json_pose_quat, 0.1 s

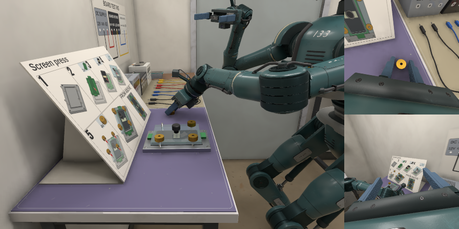R 438 -96 343, 76 65 -7, 65 -75 13, 110. L 586 -19 16, 62 -36 -70, -50 -86 0, 36. Base. Camera 543 748 304, 5 -93 -37, -100 -4 -4
{"right": {"position": [0.438, -0.096, 0.343], "rotation": [0.195, -0.668, -0.298, -0.654], "gripper": 0.110}, "left": {"position": [0.586, -0.019, 0.016], "rotation": [0.102, 0.891, -0.239, 0.373], "gripper": 0.036}, "base": [0.000, 0.000, 0.000]}

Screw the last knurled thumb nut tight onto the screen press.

{"left": {"position": [0.586, -0.018, 0.016], "gripper": 0.019}}
